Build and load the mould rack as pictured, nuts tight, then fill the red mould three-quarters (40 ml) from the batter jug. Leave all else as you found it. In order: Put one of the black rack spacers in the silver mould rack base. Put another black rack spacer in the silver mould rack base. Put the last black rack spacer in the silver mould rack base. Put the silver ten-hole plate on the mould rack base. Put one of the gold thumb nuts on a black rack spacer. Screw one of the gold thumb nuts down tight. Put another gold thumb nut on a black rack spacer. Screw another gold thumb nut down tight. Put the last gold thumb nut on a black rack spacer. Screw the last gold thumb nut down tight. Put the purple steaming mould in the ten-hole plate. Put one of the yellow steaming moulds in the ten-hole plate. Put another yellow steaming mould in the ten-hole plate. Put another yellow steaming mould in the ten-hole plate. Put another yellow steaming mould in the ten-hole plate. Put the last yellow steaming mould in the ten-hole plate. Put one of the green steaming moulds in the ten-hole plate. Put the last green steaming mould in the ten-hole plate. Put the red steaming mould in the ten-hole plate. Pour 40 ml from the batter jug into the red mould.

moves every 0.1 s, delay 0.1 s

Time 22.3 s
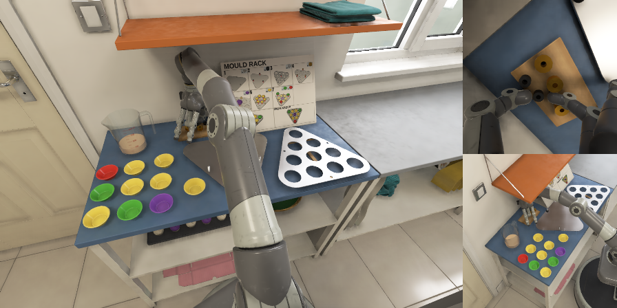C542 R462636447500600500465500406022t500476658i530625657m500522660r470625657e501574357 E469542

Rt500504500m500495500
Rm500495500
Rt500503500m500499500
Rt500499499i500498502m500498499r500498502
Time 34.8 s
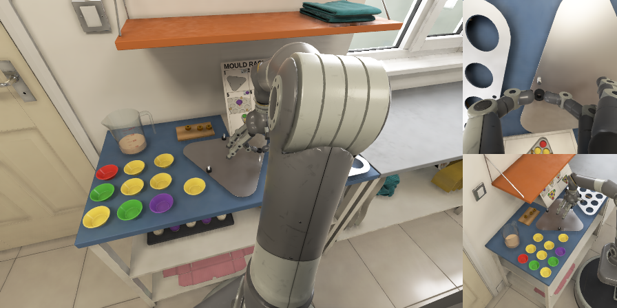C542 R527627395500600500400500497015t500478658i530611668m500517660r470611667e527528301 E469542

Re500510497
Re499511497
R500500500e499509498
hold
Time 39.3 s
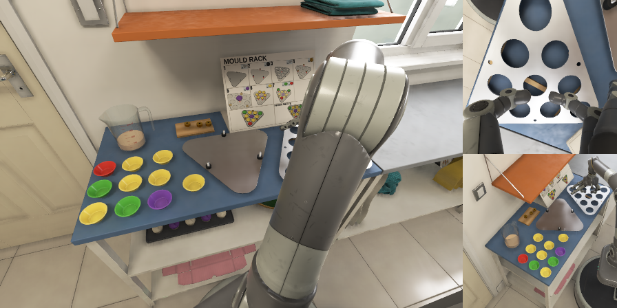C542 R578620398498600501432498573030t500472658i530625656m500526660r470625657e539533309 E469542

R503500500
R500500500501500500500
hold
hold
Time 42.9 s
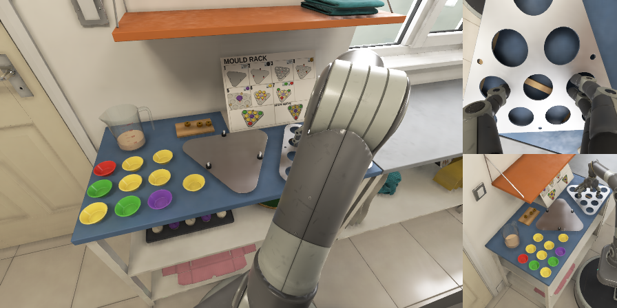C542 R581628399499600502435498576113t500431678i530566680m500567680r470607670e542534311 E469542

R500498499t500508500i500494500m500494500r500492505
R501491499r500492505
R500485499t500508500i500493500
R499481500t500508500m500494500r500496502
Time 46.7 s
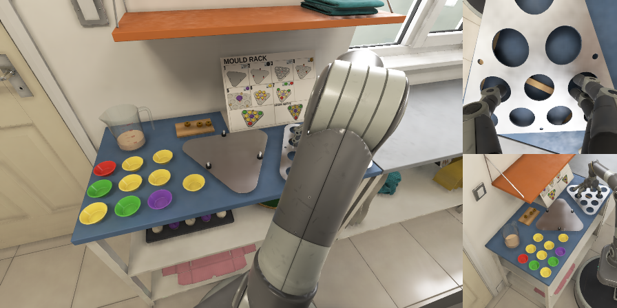C542 R581628399499600501434499575123t500424675i530570678m500571678r470623658e542534312 E469542

Rt500508500i500488500m500502500
Rt500508500i500502500
Rt500499501i500499500m500497500r500501499
Rt500504502i500495500m500490500r500498501
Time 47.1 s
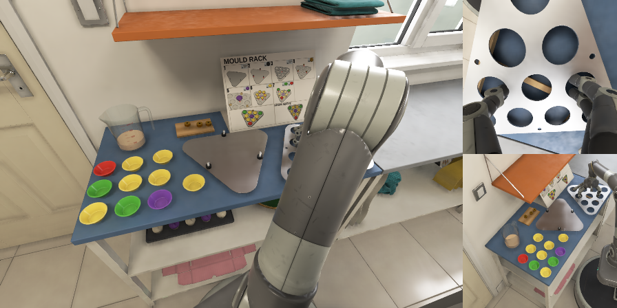C542 R582628399499600501434499576118t500429675i530564678m500570678r470623658e542534312 E469542

Rt500509502i500489500m500486500r500494505
Rt500512502r500492507
Rt500516501i500488500m500488500r500493505
Rt500517501r500494504
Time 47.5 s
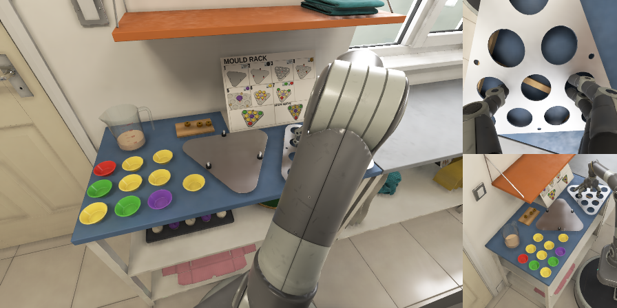C542 R581628399499600501434499575111t500429676i530560678m500563678r470612667e542534312 E469542

R500497500i500488500m500488500r500495503
R500491500t500515501r500493505
R500485500r500492505
R500482500
R500481500r500498501
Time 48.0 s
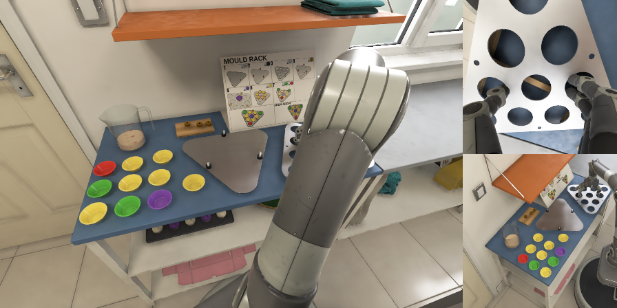C542 R581625399499600502434498575110t500429676i530560678m500563678r470609670e541534311 E469542

R500483500r500497501
R500488500
R500495500r500495502
R499498500499500500500r500494503
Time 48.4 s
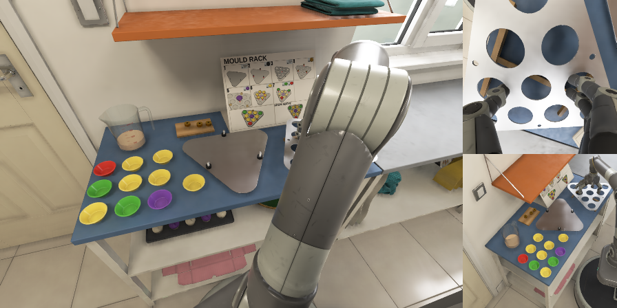C542 R581619399499600502434497575110t500429676i530560678m500562678r470604672e541533310 E469542

Rr500493504
R500499500r500493503
R494499499500502500500
R485499498500506500500
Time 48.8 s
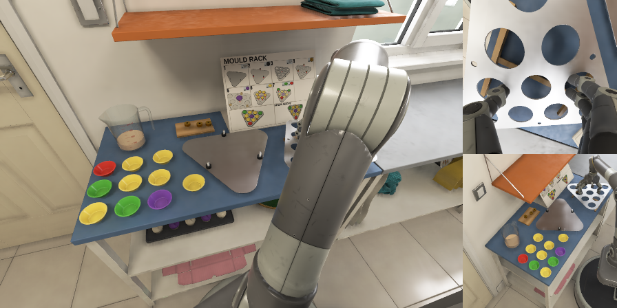C542 R581619399499600501434498575109t500429676i530560678m500562678r470598675e541533310 E469542

R475501498501509499500t500513500i500491500m500489500
R469501497501512499500t500509499
R474500497500510499500t500497499i500507500m500505500r500530481
R488500499t500493499r500524486
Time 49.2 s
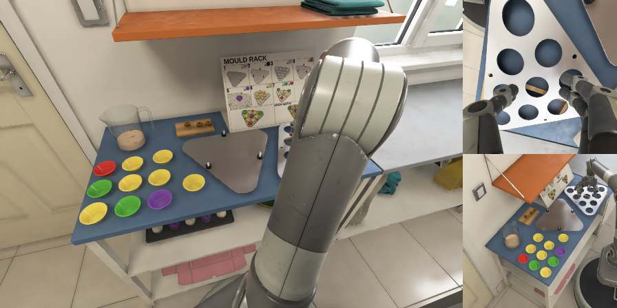C542 R570619398500600503447498584075t500447677i530546678m500546678r470596676e535531305 E469542

Rt500495499r500520487
R500500500500500501500r500509492
hold
hold
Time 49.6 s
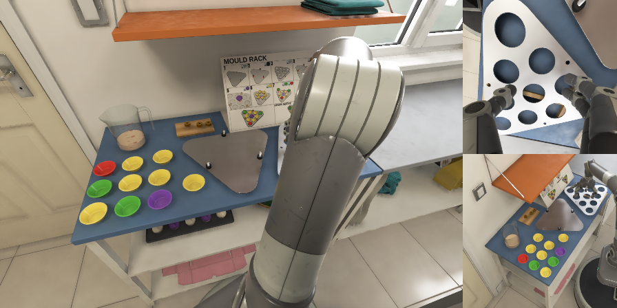C542 R568619398500600502448498585090t500442676i530555678m500555678r470621660e535530305 E469542

hold
Rt500497501i500504501m500504501r500497502
Rt500488503i500513502m500513502r500487510
Rt500472503i500526502m500526502r500476517
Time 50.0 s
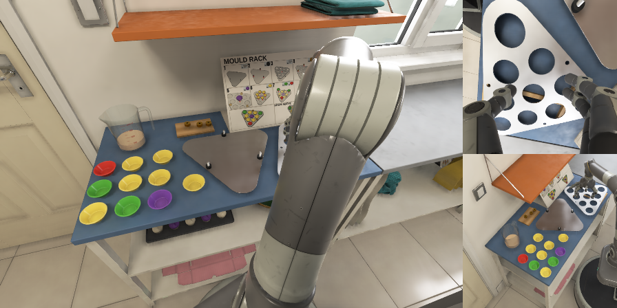C542 R568619398500600502448498585098t500439677i530560679m500560679r470620660e535531305 E469542

Rt500473501i500528500m500528500r500478514
Rt500480499i500518499m500517499r500479512
Rt500491498i500510498m500510498r500486507
Rt500493497i500505498m500505498
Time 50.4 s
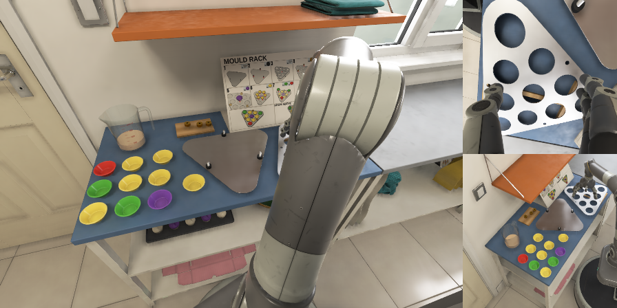C542 R568619398500600502448498585151t500412678i530587679m500586679r470595676e535531305 E469542

Rt500494498i500504499
Rt500498498i500499499m500499499r500496500
R498500501500495500500t500509499i500489500m500489500r500488500
R495501502500489500500t500512500i500488500m500487500r500488500
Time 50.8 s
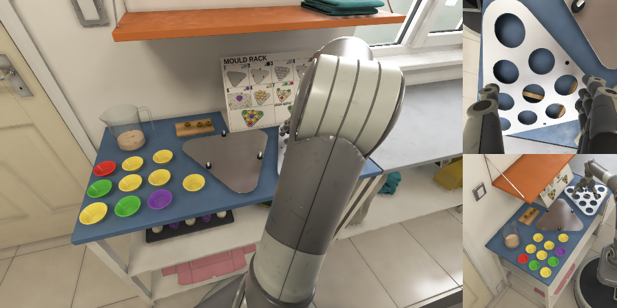C542 R568619398500600502446498584151t500411677i530586678m500585678r470586678e535531305 E469542

R493502503500485500500t500510499i500489500m500488500r500488500
R493502503500484500500t500508500i500489500m500489500r500488500
R493502503500483500500t500507500i500489500m500488500r500488500
R493502503500483500500t500507500i500489500m500490500r500489500
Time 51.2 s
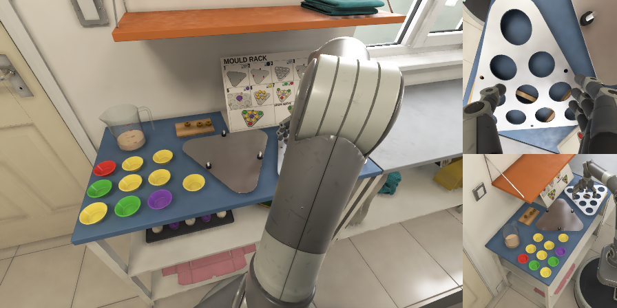C542 R565620399499600502427498568123t500423677i530570678m500569678r470570678e535531306 E469542

R493502503499484500500t500507499i500496500m500495500r500495500
R492502503499484500500t500508499i500496500m500497500r500496500
R492502503500483500500t500508499
R493502503500483501500t500499500i500497500m500497500r500497500
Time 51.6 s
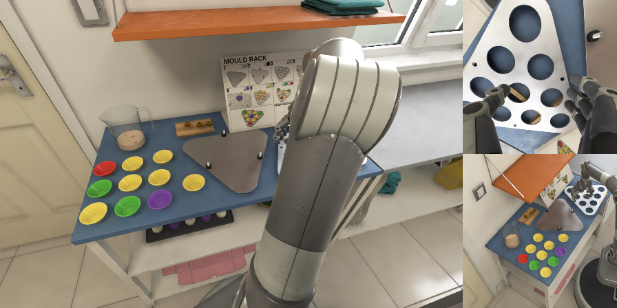C542 R562621401499600501412498547109t500431676i530564678m500564678r470564678e535531307 E469542

R493502503500484501500t500499500i500499500m500499500r500499500
R493502503500484500500t500501500m500499500r500499500
R493501503500485500500t500508500i500496500m500497500r500497500
R494501503500487500500t500503500i500500499m500499500r500499500
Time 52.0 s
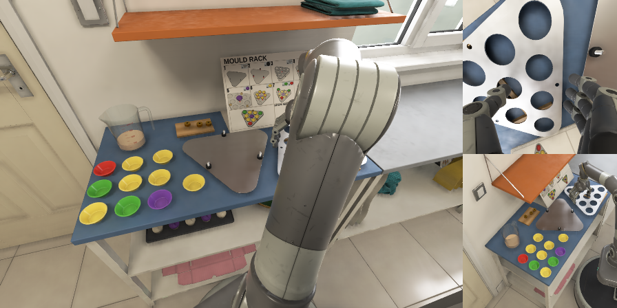C542 R559621402498600501403498524106t500433676i530563678m500562678r470562678e535532308 E469542

R496501501500492500500t500502500i500501500m500501500r500501500
R498500500500497500500i500502500
hold
hold
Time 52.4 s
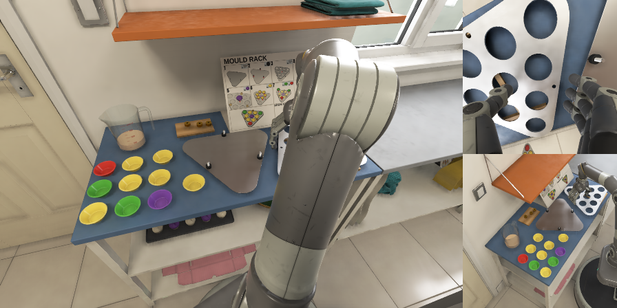C542 R557622402498600500401498517105t500435676i530563678m500563678r470563678e535532308 E469542

hold
hold
hold
R501500500
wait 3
R499505500
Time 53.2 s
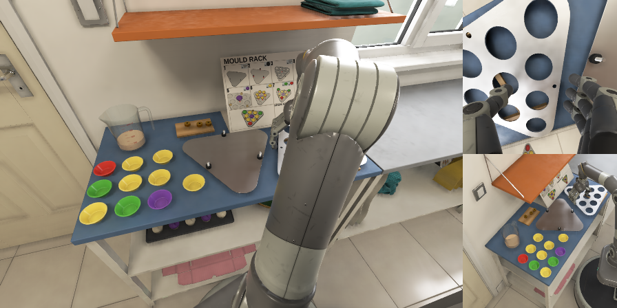C542 R558622402498600500401498517105t500435676i530563678m500563678r470563678e536532308 E469542

R499511500
R499512500
R500511500
R500510500
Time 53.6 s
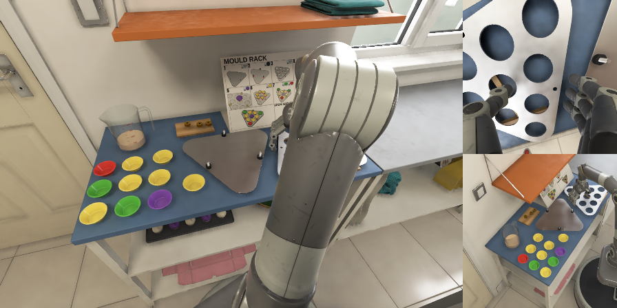C542 R557626402498600500401498517105t500435676i530563678m500563678r470563678e536532309 E469542

R500509500
R500505499
hold
hold
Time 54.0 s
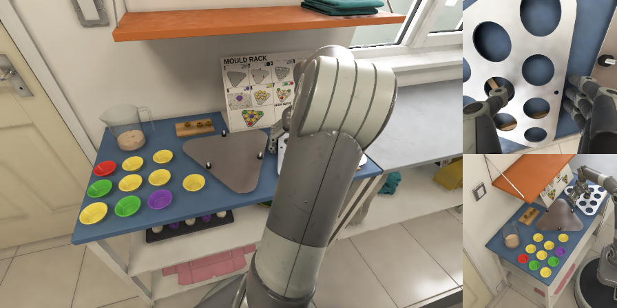C542 R558628402498600500401498517105t500435676i530563678m500563678r470563678e536532310 E469542

R500502500
Rt500505500i500496500m500496500r500496500
Rt500513500i500488500m500488500r500488500
Ri500488500m500488500
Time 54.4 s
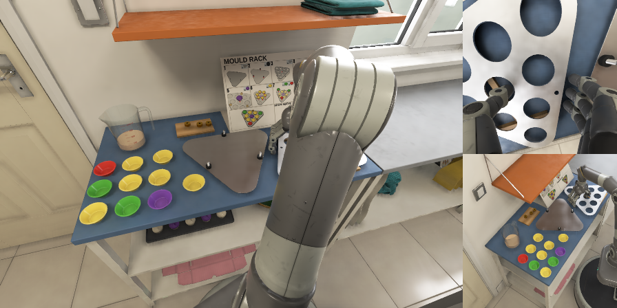C542 R558628402499600500401499517099t500437676i530560678m500559678r470559678e536532310 E469542

Ri500488500m500489500r500489500
Rt500498500i500495500m500501500r500501500
Rt500504500i500497500m500497500r500497500
Rt500512500i500495500m500494500r500494500
Rt500520499i500491499m500490499r500490499
hold
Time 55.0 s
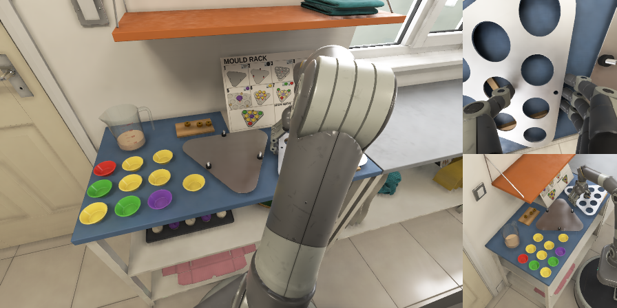C542 R558628402498600500401498517089t500440676i530553678m500553678r470553678e536532310 E469542

Rt500522499i500488499m500487499r500487499
hold
R500500500
R500497500
R500495500
R500494500
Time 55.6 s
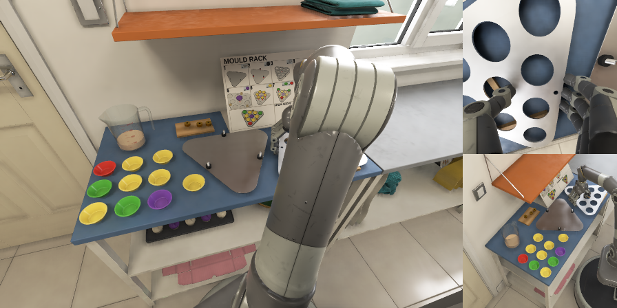C542 R557628402498600500401498517087t500441676i530552678m500552678r470552678e536532310 E469542

R500495500
hold
hold
hold
R500496500500500498500
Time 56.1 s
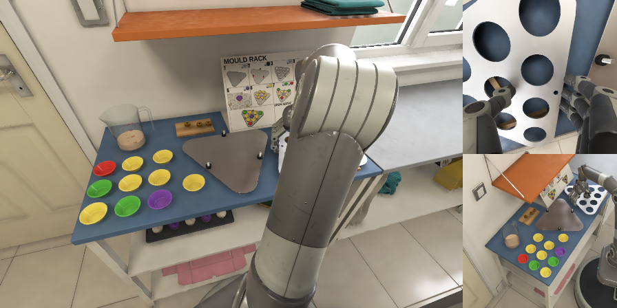C542 R557627402497600501401497517087t500441676i530552678m500552678r470552678e536532309 E469542

R500493500
R499491499500500497500
R500492499
R499493500500500497500
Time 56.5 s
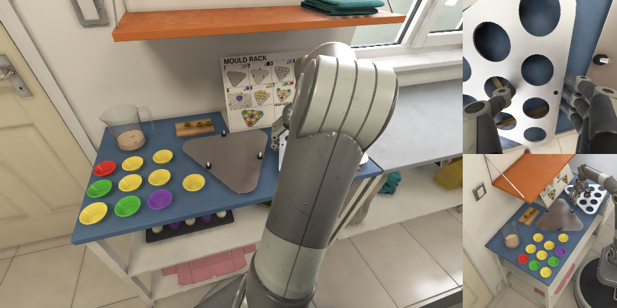C542 R557625402499600501401499517087t500441676i530552678m500552678r470552678e535532308 E469542

hold
R500498500
hold
hold
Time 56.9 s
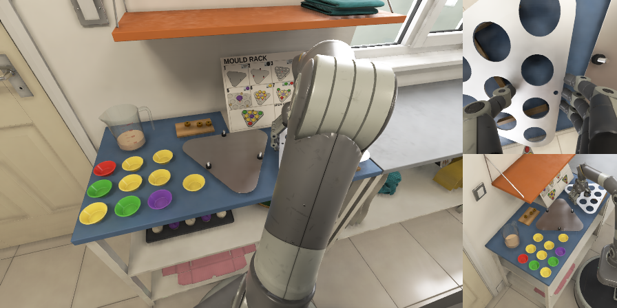C542 R557623402501600501401501517087t500441676i530552678m500552678r470552678e535531308 E469542

hold
R500492500
R499486500499499499500
R494485497499498499500
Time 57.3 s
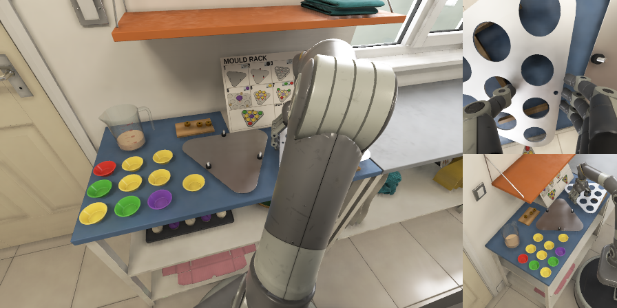C542 R557621402501600501401501517087t500441676i530552678m500552678r470552678e535531308 E469542

R488489494500495499500
R479491490500491499500
R472493488499489499500
R469494487499488499500
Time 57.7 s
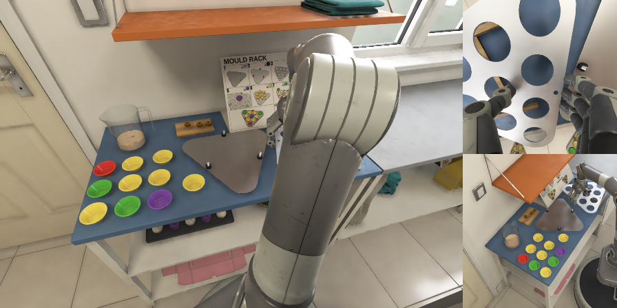C542 R549617398501600500400501505087t500441676i530552678m500552678r470552678e531529302 E469542

R469494486500488499500
R469493486500488499500
R469493486500487499500
R469494486499487499500
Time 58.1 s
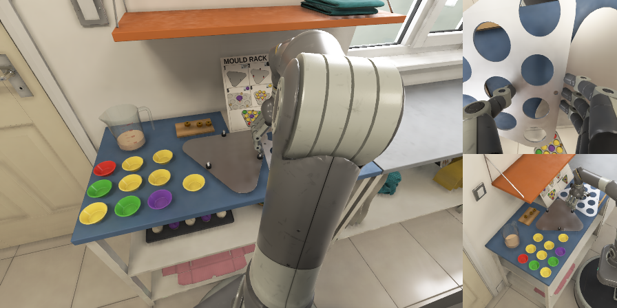C542 R537615393501600501401501488087t500441676i530552678m500552678r470552678e527527297 E469542

R470495486499488499500
R469497487500488500500
R469498486500487500500
R469500486500487499500
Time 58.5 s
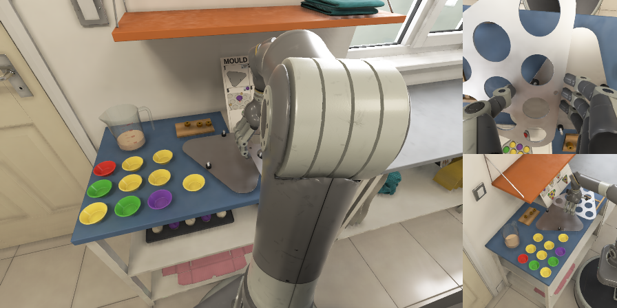C542 R522613386501600501406501466087t500441676i530552678m500552678r470552678e522525288 E469542

R469503486500488499500
R469504486500488499500
R470505487500487500500
R469504487500487500500
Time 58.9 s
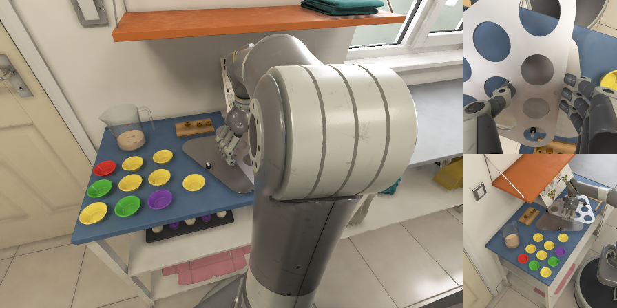C542 R510615380501600501413502451087t500441676i530552678m500552678r470552678e520525284 E469542

R469505486500488499500
R470505486500488499500
R471504487500488500500
R476503489500490500500
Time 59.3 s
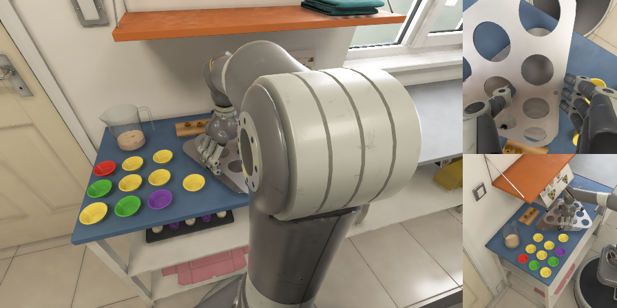C542 R495618373501600501426501433087t500441676i530552678m500552678r470552678e518525280 E469542

R481502492500493500500
R490501496501496500500
hold
hold
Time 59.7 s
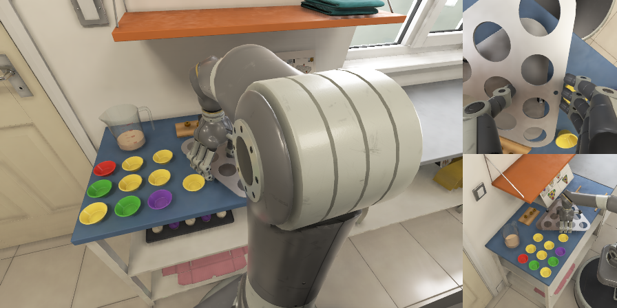C542 R490619371501600501431501428087t500441676i530552678m500552678r470552678e518525279 E469542

hold
hold
R499499508
R497500516
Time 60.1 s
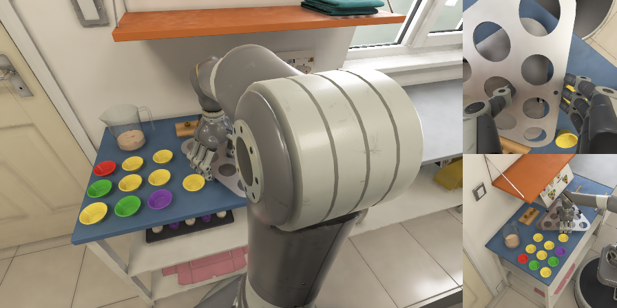C542 R490619373500600501430501428087t500441676i530552678m500552678r470552678e518525281 E469542

R495501520
R495500520
R496500519
R497500515502501500500
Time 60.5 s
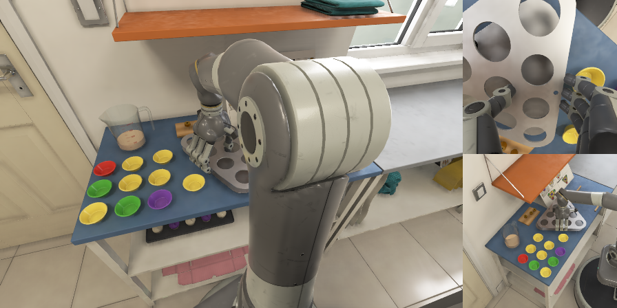C542 R487620381500600500430500428087t500441676i530552678m500552678r470552678e519526291 E469542

R498501508
R499503502
R500504500
R500504500
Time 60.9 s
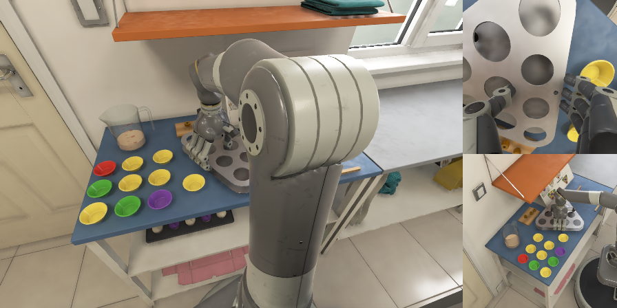C542 R487622383500600501430501429087t500441676i530552678m500552678r470552678e519526293 E469542

R500504500
R500504500
hold
hold
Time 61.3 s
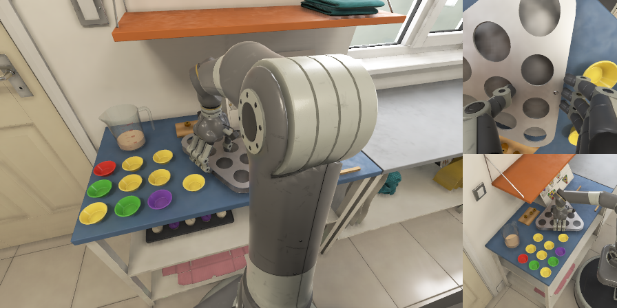C542 R487624383500600501430501429087t500441676i530552678m500552678r470552678e519526293 E469542

hold
R500501500
R500504500
R500506499
R500505499500500499500
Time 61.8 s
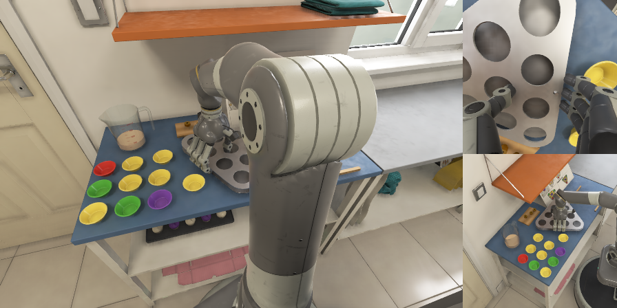C542 R487625383500600501430501429087t500441676i530552678m500552678r470552678e519526294 E469542

R500502500
hold
hold
R500500500t500516499i500491500m500491500r500491500
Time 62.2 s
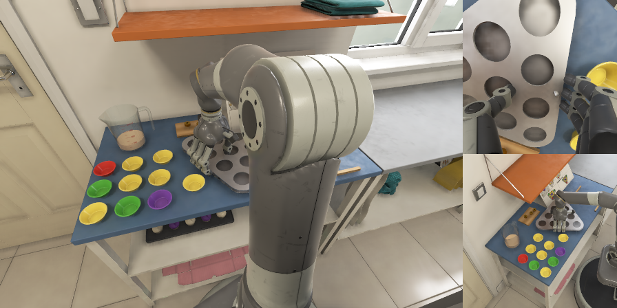C542 R487626383500600501430501429087t500441676i530552678m500552678r470552678e519527295 E469542

Rt500505500i500497500m500497500r500497500
Rt500499500i500501500m500501500r500501500
R500499500500500500500t500498500i500502500m500502500r500502500
Rt500497500i500503500m500503500r500503500
Rt500496500i500504500m500504500r500504500
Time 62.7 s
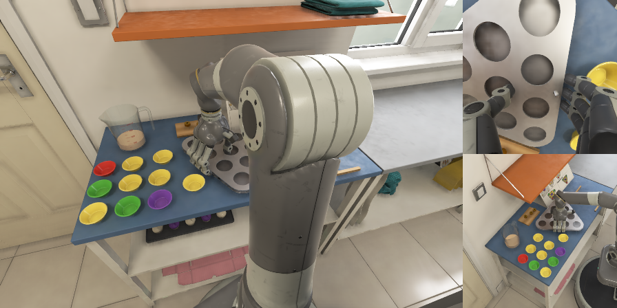C542 R487627383500600501430501429092t500439676i530554678m500554678r470554678e519527295 E469542

R500500499t500492500i500510500m500510500r500510500
Rt500495500r500508500
Rt500499500i500506500m500506500r500506500
hold
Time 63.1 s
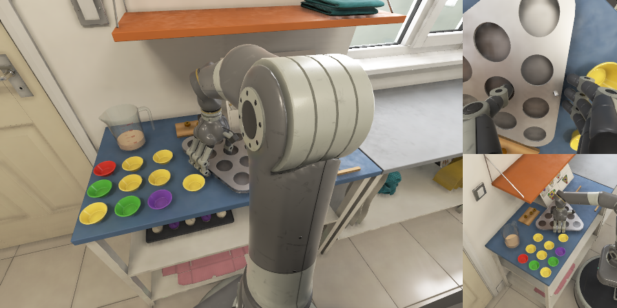C542 R487627383500600501430501429106t500433676i530562678m500563678r470562678e519527294 E469542

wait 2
R500498500
R500491500
R500483500
R500480501
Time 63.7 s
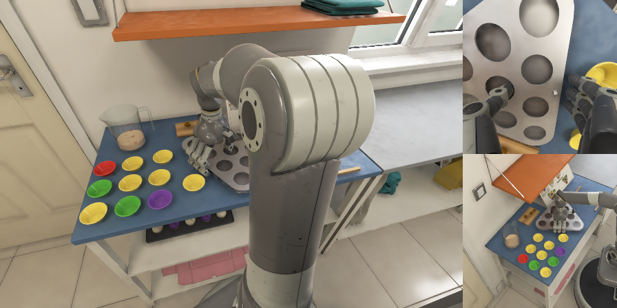C542 R487624383500600501430501429106t500434676i530563678m500563678r470563678e519526293 E469542

R500482501
R500489500
hold
hold
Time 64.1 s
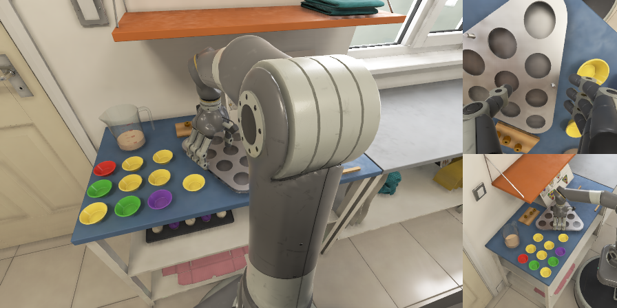C542 R487618383500600501430501429106t500434676i530563678m500563678r470563678e519526292 E469542

hold
Ri500501500
Rt500496501i500509500m500504501r500510500
Rt500489503i500527497m500513502r500525497
Rt500480502i500541491m500521501r500546489
Rt500478499i500551479m500522499r500546484
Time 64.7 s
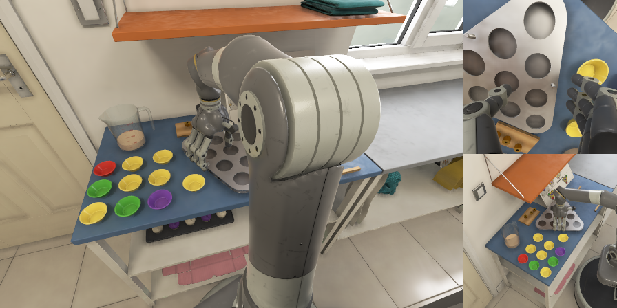C542 R487618383500600501430501429115t500430677i530573678m500568679r470573678e519526292 E469542

Rt500484498i500536482r500532485
Ri500520487r500516489
Rt500496499r500507494
Ri500501499r500505495
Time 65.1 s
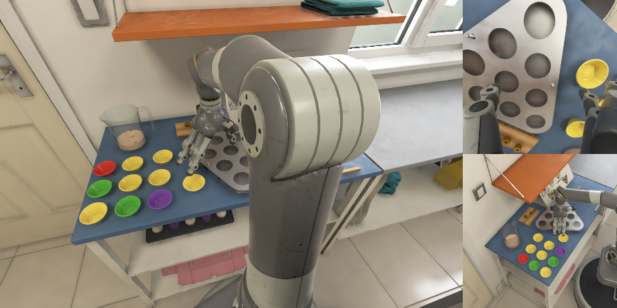C542 R487618383500600501430501429152t500409676i530624658m500590678r470621661e519526292 E469542

Rt500503500m500496500
Rt500512500m500488500
Rm500488500
Rt500510499m500489499
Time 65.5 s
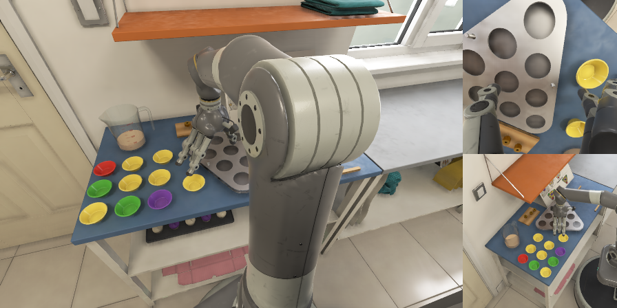C542 R487618383500600501430501429143t500415677i530622659m500582679r470620661e519526292 E469542

Rt500508499m500489499
Rt500507500m500489500
Rt500506500m500488500
Rt500507499m500487500
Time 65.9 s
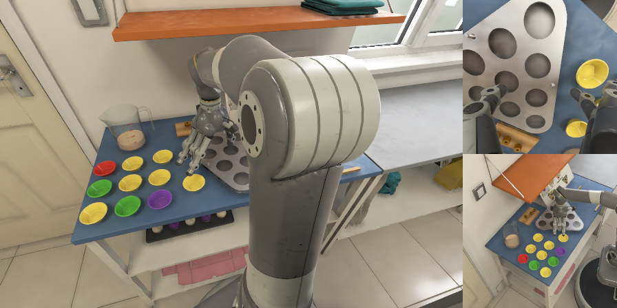C542 R487618383500600501430501429120t500425676i530623659m500568678r470620661e519526292 E469542

Rt500507499m500488500
Rt500508499m500488500
R499500501500499500500t500508500m500488500
R495500506t500509500m500488500
